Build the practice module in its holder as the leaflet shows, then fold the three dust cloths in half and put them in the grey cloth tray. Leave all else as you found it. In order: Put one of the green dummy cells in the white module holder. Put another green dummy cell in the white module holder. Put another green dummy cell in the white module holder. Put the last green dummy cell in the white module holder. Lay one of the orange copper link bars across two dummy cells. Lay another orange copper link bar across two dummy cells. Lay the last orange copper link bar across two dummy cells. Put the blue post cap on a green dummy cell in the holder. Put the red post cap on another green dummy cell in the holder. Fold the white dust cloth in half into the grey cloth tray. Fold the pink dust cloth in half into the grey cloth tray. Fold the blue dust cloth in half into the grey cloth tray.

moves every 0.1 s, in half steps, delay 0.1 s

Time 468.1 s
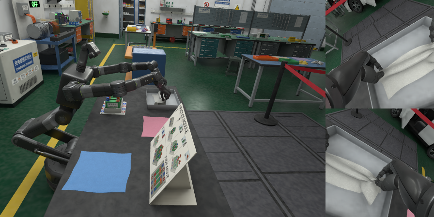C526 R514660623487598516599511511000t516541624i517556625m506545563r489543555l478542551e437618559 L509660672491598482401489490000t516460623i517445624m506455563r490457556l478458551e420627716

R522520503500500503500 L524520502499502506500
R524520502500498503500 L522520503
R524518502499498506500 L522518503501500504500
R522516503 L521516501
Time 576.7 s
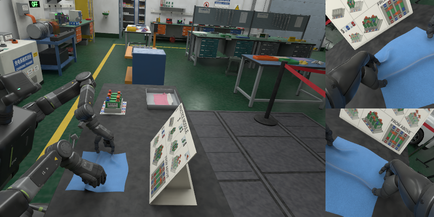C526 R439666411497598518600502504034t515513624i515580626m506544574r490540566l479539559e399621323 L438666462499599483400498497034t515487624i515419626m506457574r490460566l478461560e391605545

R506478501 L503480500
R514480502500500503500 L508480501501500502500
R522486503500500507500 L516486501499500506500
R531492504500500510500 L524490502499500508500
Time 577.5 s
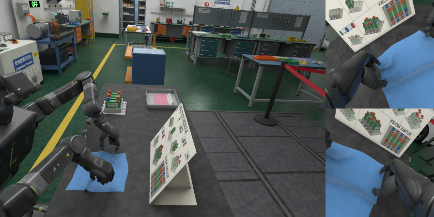C526 R448662411489598517599511504034t515513624i515580626m506544574r490540566l479539559e402619326 L444662462490598483401490498034t515487624i515419626m506457574r490460566l478461560e392604543

R540494502500500510500 L531496501500502513500
R535498503500500510500 L527500502500502513500
R532500503500500510500 L524502502499502508500
R524508502500500507500 L516510501499502506500
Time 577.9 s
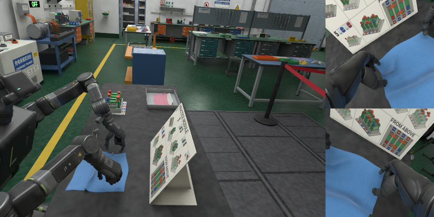C526 R455662412481597517598518504034t515513624i515580626m506544574r490540566l479539559e405618330 L450662462482597483402481499034t515487624i515419626m506457574r490460566l478461560e395604540

R516516501500500503500 L508516501
R507520500 L504518502
R503520500 L501518502
R500514500 L500514500
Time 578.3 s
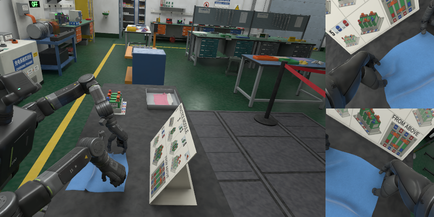C526 R458665412479596517598521504034t515513624i515580626m506544574r490540566l479539559e407620332 L452665462480596483402479500034t515487624i515419626m506457574r490460566l478461560e397606539

R497510500 L497508500
L497502500
hold
R498498501
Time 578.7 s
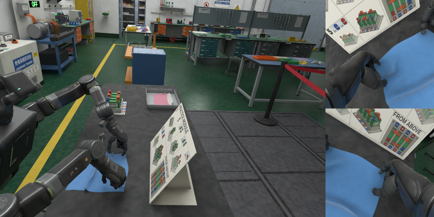C526 R458667412479596517598520504034t515513624i515580626m506544574r490540566l479539559e407621332 L452667462480596483402480500034t515487624i515419626m506457574r490460566l478461560e397607539

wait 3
R497500500 L497500500
R497502500 L497502500
R497502500
R497502502 L499502498
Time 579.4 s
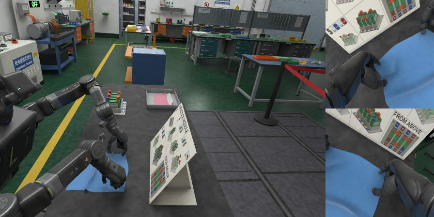C526 R458668412479596517598520504034t515513624i515580626m506544574r490540566l479539559e407621332 L452668462480596483402480500034t515487624i515419626m506457574r490460566l478461560e397607540

R497502502 L497502500
R497502502 L497502500
R497502500 L497502500
Ri500501500 L499502498
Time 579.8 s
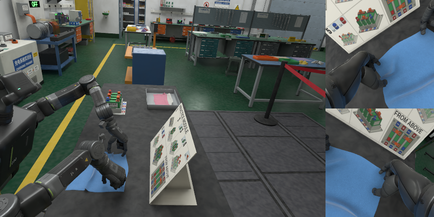C526 R458668412479596517598520504034t515513624i515580626m506544574r490540566l479539559e407622332 L452668462480596483402480500034t515487624i515419626m506457574r490460566l478461560e397607539

R500502500 L502502499
R503502500 L504502499
R504502499 L507504500
R506502501 L508502501
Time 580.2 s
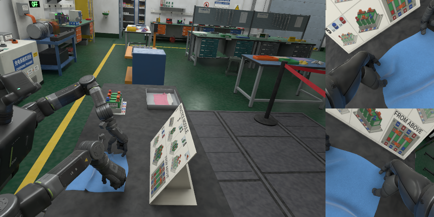C526 R458669412480596517598520504034t515512624i515579625m506544574r490540566l479539559e407622332 L452669462480596483402480500034t515487624i515421625m506457574r490460566l478461560e398608539

R506502501i499503500 L510502500i500496500
R506502501i499504500 L512502499
R507502500i499506500 L513502500i499493500
R509502498i500507500 L513502500i499491500
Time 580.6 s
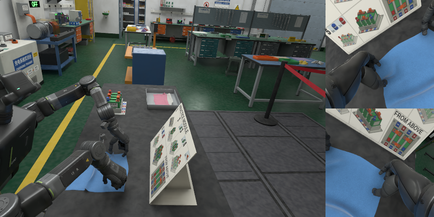C526 R459669412480596517598520504033t515512624i515577625m506544574r490540566l479539559e407622333 L454669462480596483402480500032t515487624i516425625m506457574r490460566l478461560e399608538

R510502500i500508500 L513502500i499490500
R508502501i500509500 L513504500i499489500
R508502501i499510500 L513504500i499488501
R507502500i499511500 L513504500i499488501
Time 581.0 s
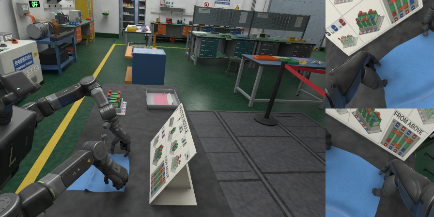C526 R461669412479596517598520504033t515512624i515576625m506544574r490540566l479539559e408622333 L456669462480596482402480500032t515487624i515424625m506457574r490460566l478461560e399609538

R509502498i499511500 L514504502i499487501
R507502500i499511501 L511504501i499486500
Ri499511501 Li499485500
Ri499512500 Li499484500
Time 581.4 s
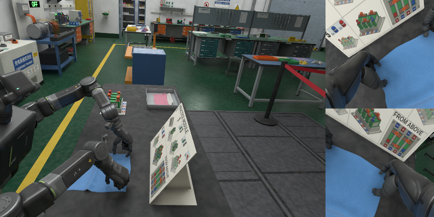C526 R462669412480596517598520504033t515512624i515578625m506544574r490540566l479539559e408622334 L459669462480596482402480500032t515487624i515424625m506457574r490460566l478461560e400609537

Ri500513500 Li499484500
Li499483499
Ri500513500
Li500483499
hold
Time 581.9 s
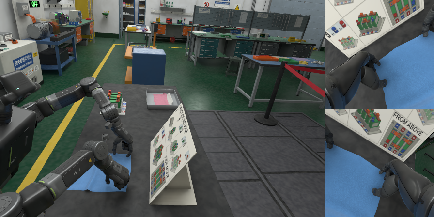C526 R462669412480596517598520504034t515512624i515579625m506544574r490540566l479539559e408622334 L459669462480596482402480500034t515487624i515420625m506457574r490460566l478461560e400609537

Ri499513499
R503500500 L503500500
R503494500i499513499 L503496500i499485499
R502486499 L501488502
R499476498 L498480501i499491500
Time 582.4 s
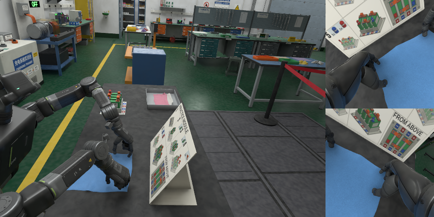C526 R462668412480596517598520504037t515512624i515584625m506544574r490540566l479539559e408622334 L459669462480596482402480500037t515487624i515414625m506457574r490460566l478461560e400609536

R489468499i500503500 L490470500i500497500
R479468499500500497500i501492501 L482468499500498497500i500509501
R469480499501500494500i501489501 L472476499501498494500i500512501
R466490498500500490500t500501500i501497500 L467488500500498490500i500503500
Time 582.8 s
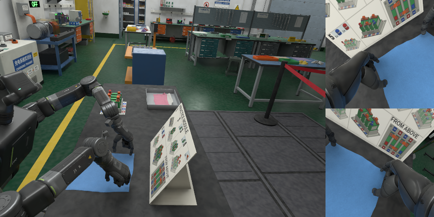C526 R461664412480596517598520504040t515512624i514590625m506544574r490540566l479539559e408620333 L458664462480596482402480499040t515488624i515408625m506457574r490460566l478461560e399607537

R460498498500500490500i500496500 L462498499500498490500i500503500
R458500497500500490500t500503500i500496500 L459500499500498487500i501504500
R456500496500500490500t501513498i501484499m500500498r500500498l500500498 L457500500501498489500e482490516
R456500496500500490500t500499500i500499500m500499500r500500501l500500501 L456500499501498489500i500501500e486492511
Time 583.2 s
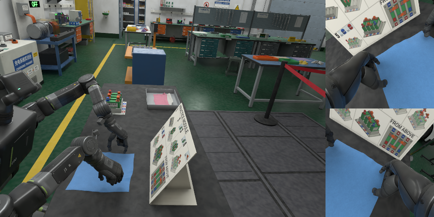C526 R454663412486598517599514504034t515514624i515582625m506544574r490540566l479539559e405620329 L452663462487598482401487498036t515487624i515416625m506457574r490460566l478461560e396606540

R456500496501500489500t500496500i500503500m500500501r500500501l500500501e483496481 L456500499500498490500t501492499i501506499m500500499r500500499l501500499e486492511
R456500499500500490500t499494501i499505501m500500501 L458500497500498490500t500499500i500502500m500500501r501500500l501500500
R460502498500500490500t500498500i500501500 L463502498500498490500t500495500i500506500m499500500r500500499
R463508498500500490500t500499500 L469508499501498492500t500504500i500498500m500500501r500500501
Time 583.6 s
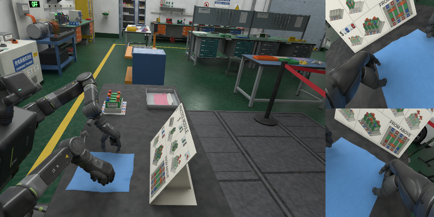C526 R447663411493598517600506504033t515514624i515580626m506544574r490540566l479539560e401620326 L444663461495598483400494497029t515483624i516421625m506457574r490460565l479461559e393604543

R475518497 L480518500t500503500i500498500
R484524499 L487524500
R493526500 L493526500500500500500
R498522501 L496522501
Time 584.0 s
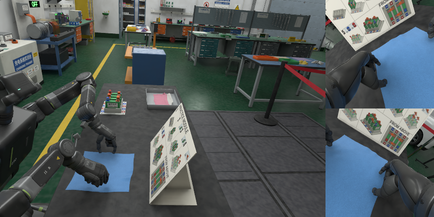C526 R442666410498598517600501504033t515513624i515580625m506544574r490540566l479539560e400621324 L440666461499599483400498496033t515486624i515420625m506457574r490460566l479461560e392605544

R498514501 L497516500
R497510500 L497510500
hold
L498500501
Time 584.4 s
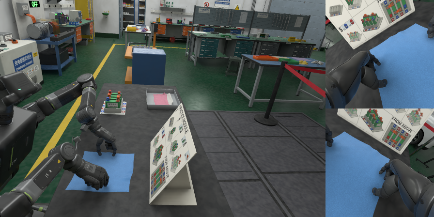C526 R442670411498598517600502504033t515513624i515580625m506544574r490540566l479539560e400623324 L440670461499599483400498496033t515486624i515420625m506457574r490460566l479461560e393607544

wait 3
Ri499501500 Li499500500
hold
hold
R498500501 L497502500
R498504501 L499504498
R498508501
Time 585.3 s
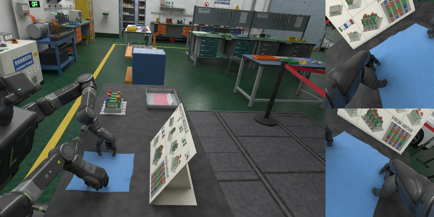C526 R442670411498598517600502504033t515513624i515580625m506544574r490540566l479539560e400623323 L440670461499599483400499496034t515487624i515420625m506457574r490460566l479461560e393607544

R498508501i500501500 L498506501
R498508501
L497508500
R498508501
Ri501502500
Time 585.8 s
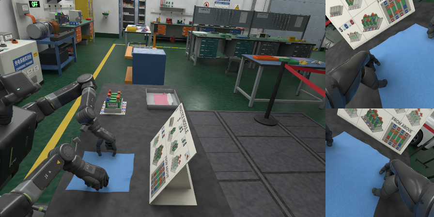C526 R442670411499598517600501504033t515513624i514580625m506544574r490540566l479539560e400624324 L440670461500599483400499496034t515487624i515420625m506457574r490460566l479461560e394608544

hold
Rt500501500i501502501 Li501499500
Rt500504500i500497501 Lt500496500i501504500
Rt500514499i501487499m500500498r500500498l500500498 Lt501486499i502513499m500500498r500500498l500499498
R497506502t501524496i502477496m500500497r500500497 Lt501477496i502522496m500500497r500500497l500500497
Rt502522495i503477495m500500497r500500497l501500497 L497506500t502475495i503526495m500500497r500500497
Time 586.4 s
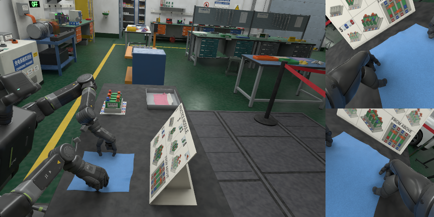C526 R442670411499598517600500503026t515519624i515577625m506544573r490540565l478539559e400624324 L440670461500599483400499495027t515481624i515422625m506457573r490460565l479461559e394608544

Rt501515497m500500497r500500497 Lt502478494i503527493m500500497r500500497l501500497
Rt500503500i501493499m500500497r500500497l501501497 Lt500492498i501513497m500500497r500500497
R493502500t499497502i499501502m500500497r500500497 L494500499t499500501i499500501m500500497r500500497l501499498
Rt499495502i499502502m500500497r500500497l500500498 L497502500t499503502i499497502m500500497r500500497l500500498
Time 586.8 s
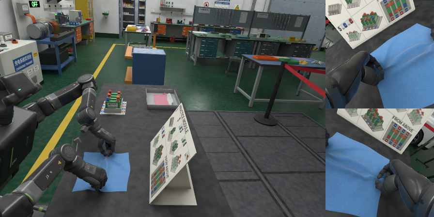C526 R442671411498598517600501504000t516537621i517559622m506544569r490540561l479540555e401624324 L440671461499599483400498496000t517461620i517445621m507457569r490460561l479461555e394608544

R497506500m500500497r500501497l500500498 L499506498t499505503i499496503m500500497l500500498
Ri499502501r500501498l500501498 Lm500500497r500499498l500499498
R498508501t500497501m500501500r500501500l500501500 L499508498t499506503i499495503m500499498l500499499
Ri499503502m500500502r500501502l500500502 Lm500499501r500498500l500499501
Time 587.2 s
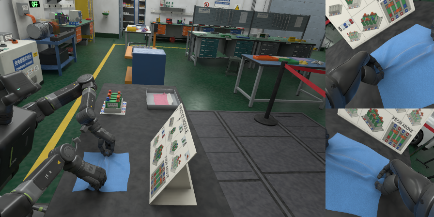C526 R442671411498598517600501504003t516534622i516559623m507544566r490541558l479541553e400624324 L440671461500599483400499496000t516461621i517445623m507456566r490459559l479460553e394608544

R497510500t500496502i499504502r500500502 Lt499507502i499493502m500500502r500499501
Rt500492502i499508502m500499503r500500502l501499503 Lt499511502i498489502r500500502l500501503
R497508500t500489502i499512502m500498504r500500502l501498503 L497508500t499516502i498484502m500502505r500503504l500501504
Rt500488501i499514501m500498504r500500502l500499503 Lt499518503i498483503r500503504
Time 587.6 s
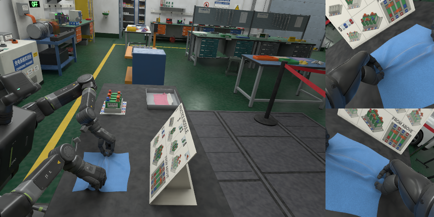C526 R442671411499598518600501504003t516533623i516559624m507543569r490541561l479540556e400624324 L440671461500598483400499496000t516462621i517444623m507456567r490459560l479460555e394608544

Rt499485502i498515502m500499503r500500502l500499502 Lt499519503i498481503m500501504r500502503l500500503
Rt499485502i498516502m500501502r500500502l500500502 Lt499518503i498481503m500500502r500500502
R497506500t499485502i498515502r500500502 L497506502t499518502i499481502m499499502
Rt499486501i499516501r500500502 Lt499517502i499481502r500499501l500500501
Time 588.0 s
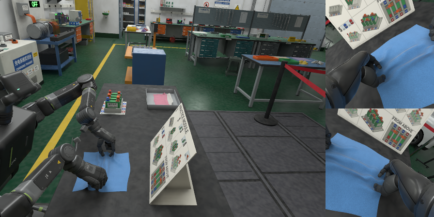C526 R442670411498598518600501504013t516526624i516567624m507542573r490541564l479539559e400624324 L440671461500598483400499496013t516473623i516434624m507458572r491461564l478460558e394608544

Rt499487500i499515501m499501501 L498508501t499515501i499483501m500499502r500499501
Ri499513501r500499501 Li498484501
Rt500504500i500502501 L498508501t499497500i499497501
Rt501521497i501488498m500500498r500500499l500500499 Lt500483497i501514498m500500498r499499499l501500499
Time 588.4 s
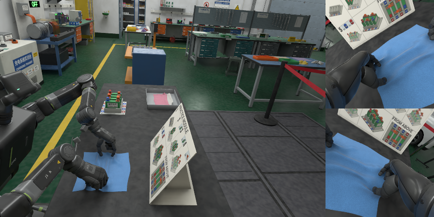C526 R442670411498598517600501504026t515516624i516572624m506543574r490540565l479539559e400624324 L440671461500598483400499496025t516481624i516426625m506457574r491460565l478460559e394608544

Rt502534491i503475492m500500497r500500497l501500497 L498506501t502470492i503527493m500500497r500500497l501500497
Rt503537486i504467487m500500497 Lt504463486i505536486m500500497r500500497
Rt503525489i504472488m500500497r500500497l501501497 Lt503473488i504530487m500500497r500500497
Rt501513496i501486495m500500497r500500497l501500497 L494502499t501486495i502515494m500500497r500500497l500500498
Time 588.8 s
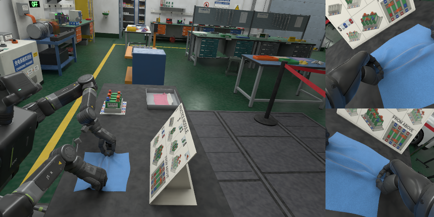C526 R442671411498598517600502504000t517542619i519556621m506543571r491540563l479539557e401624324 L440671461499599483400498496000t516458619i517444621m507456571r490460562l479460557e394608544

R496502501t500508498i499490497m501500497l500500498 Lt500493499i501509498m500500497l500500498
R498506501t500503500i499494499m501500497r500500497l500500498 L497506500t500498501i500504500m500500497r500500497l500499498
Rt500501501i500496500m500500497l500500498 Lt500500501i500502500m500500497l501499498
R499508498t500498502i500499501m500500497r499501497l500501498 L497508500t500502502i500501501m500500497r500499497l500499498
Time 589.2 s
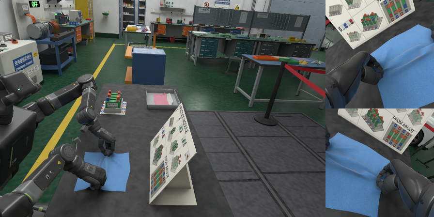C526 R442671411498598518600501504000t516542620i517556622m507543567r491540559l479539554e401624324 L440671461500598483400499496000t516458621i517443623m507456567r490460559l479460554e394608544

Rt500498502i499501501 L497508500t499503502i499499501m500500497l500499498
Rt500497501i499502501m500501499r499501499 Lt499503502i499498502m500499498r499498500
Rt500496501i499503501m500501500r500501501 Lt499504501i499497501m500499500r499499501l501500500
Rt500493502i499505502m500500502r500500503l500500502 Lt499507502i499495502m500501503r500501502l501502502
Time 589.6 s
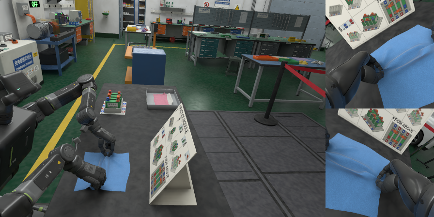C526 R442671411498598518600501504000t515541622i517556623m507544564r490541557l479540552e401624324 L440671461500598483400499496000t516460622i516444624m507456564r490459557l478459552e394608544

Rt500489502i499508502m500499507l500499505 Lt499511502i499492502m500501507r500501505l500501503
Rt499488503i498509503m500499505r500499507 Lt499512502i499491502m500500505l500502506
R498508497t499487503i498511503 L497508500t499513502i499489502m500500503r500500503l500501505
Rt499486503i498513503m500500502l500500502 Lt499513502i498488502m499500502r500500502l500501504
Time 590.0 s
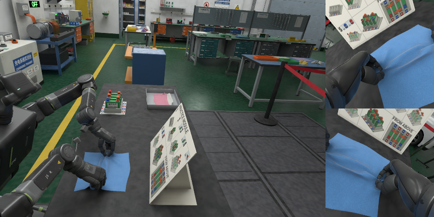C526 R442671411498598518600501504000t516537622i517556623m507543570r490540563l478539557e401624324 L440671461500598483400499496000t516463622i516443624m507456570r490460562l479461557e394608544

R499508498t499486503i498514503r500500502 L497506500t499514503i498487503m499500502r500500502
R499508498t498485503i497515503m499500502l501500502 Lt499514503i498486503m500500502r500500502
Rt498494502i498508502m499500502 Lt499503501i499496501m500500502r500500502
R499508498t499500500i499502501m500501502 Lt500491498i501506498m500500499r500500499l501499498
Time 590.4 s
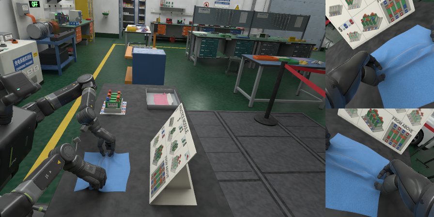C526 R442670411498598518600501504005t516532624i516561624m506543572r490540566l479539559e401624324 L440671461500598483400499496006t516469624i516439624m506457573r490460565l478461560e394608544

Rt500506498i501496499m500501500r500500498l500500499 Lt501483495i502514495m500500497r500500497
R499508498t500509497i501493498m500500497r500500497l500500497 Lt501481494i502516494l501499497
Rt501516495i502486495 Lt503473489i504519491m500500497r500500497
Rt502523491i504477490m500500497r500500497l501501497 Lt503472487i504520490m500500497r500500497l500500498
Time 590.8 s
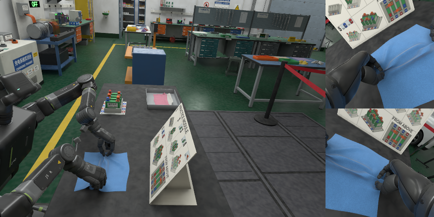C526 R442671411498598518600501504000t516538622i516559624m506544571r490540564l479539557e401624324 L439671461499598483400498496000t516463622i517448621m506457570r490460562l479460557e394608544

Rt503525488i505474487m500500497r500500497 L501504502m500500497l500500498
R494506499t503523489i505477488m500500497l501501498 Lt503474488i504519490m500500497r500500497l500500498
Rt503526487i505474486m500500497r500500497l500500498 Lt504470485i505523487m500500497l500499498
R497508500t504527486i506472485m500500497l500500498 L501506502t504469485m500500497r500499497l500499498
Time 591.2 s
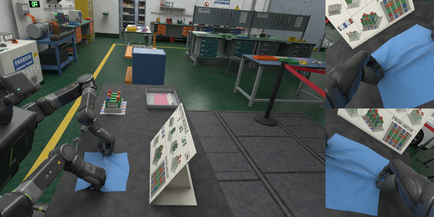C526 R442671411498598518600501504000t516541622i516555623m506544568r490540561l479540554e401624324 L439671461499598483400498496000t516462622i517448622m506456566r490460559l479460554e394608544

Rt504528486m500500497r500501497l500500498 Li505524486l500499498
Ri506471484m500500497l500501498 Lt504468484i505525486m500499498l500499498
Rt503529485m500501498r500501498 Lr500499499
Rr500501498 L500508500t504468483i506527485m500499499
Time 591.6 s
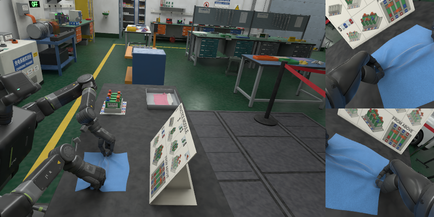C526 R442671411498598518600501504000t516541622i516555623m506544564r490541558l479541552e401624324 L440671461499598483400498496000t516461623i517448623m507456563r490459557l478459552e394608544

R499508498m500501499l500501499 Lt504467483r499498499
Rt504529485r499501499 Li506528484
Rr499501499
Lt504466482
Ri506470484r500501500 Li506529483
Ri506470483
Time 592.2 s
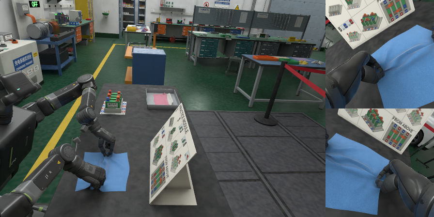C526 R442671411498598518600501504000t516541622i517555624m506545563r490543556l478542551e401624324 L440671461499598483400498496000t516462624i517449623m507455563r490457556l478458551e394608544

hold
Rt503530484i506470483
Lt504464481
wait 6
R497506500 L498506501
R497502500 L498504501
R497496500 L498498501
R497490500 L498492501
